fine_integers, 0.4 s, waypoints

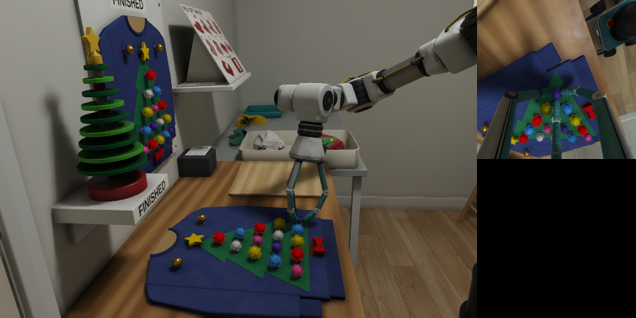R 467 -59 858, 13 22 -97, -50 86 13, 19, tips 0 -16 199, 14 9 199, -14 8 199. Base. Camera 466 717 1281, 17 -93 -32, -98 -16 -6
46694,-5927,85768,-7502,28501,2686,1949,0,-1611,19903,1378,908,19913,-1356,813,19854,0,0,0

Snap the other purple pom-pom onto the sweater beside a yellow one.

46445,-6264,93875,-7506,28492,2672,3183,0,-2437,19910,2124,1273,19926,-2085,1225,19881,-6,3,0
